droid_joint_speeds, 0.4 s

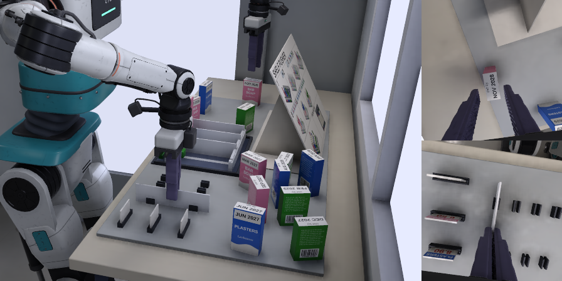R joints 104 58 -125 120 -95 67 -116, 377 -266 44, -1 0 -100, 7 100 0, 2. L joints 94 64 -94 83 92 -90 3, 495 436 147, 0 0 -100, -26 -97 0, 42. Torso joints 389. Base. Camera 584 -1228 632, -12 90 -42, 99 15 5

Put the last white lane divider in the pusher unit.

[0.06, -0.19, 0.14, 0.03, 0.15, 0.11, 0.18, 1.00, -0.01, 0.00, 0.00, -0.01, 0.00, 0.01, -0.01, 0.67, 0.000, 0.000, 0.000, 0.000]
